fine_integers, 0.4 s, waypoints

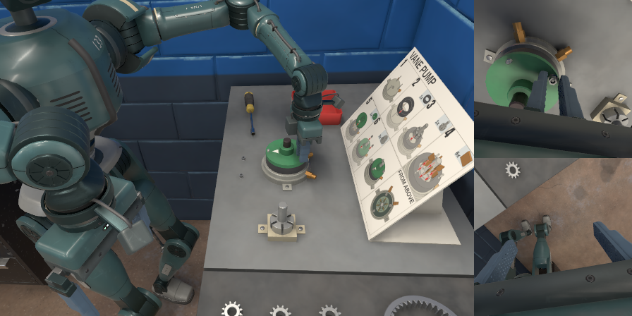R 385 -287 244, 0 0 -100, 0 -100 0, 110. L 529 208 78, 0 -1 -100, 50 -87 1, 17. Base. Camera 639 -440 636, -31 69 -66, 93 37 -6
38498,-28747,24437,-31414,10,4,11000,52948,20797,7850,30261,8025,-45,1728,0,0,0

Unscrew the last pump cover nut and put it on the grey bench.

38514,-28730,24473,-31416,5,-6,11000,52924,20763,7874,31301,44,1,28,1,-4,-1
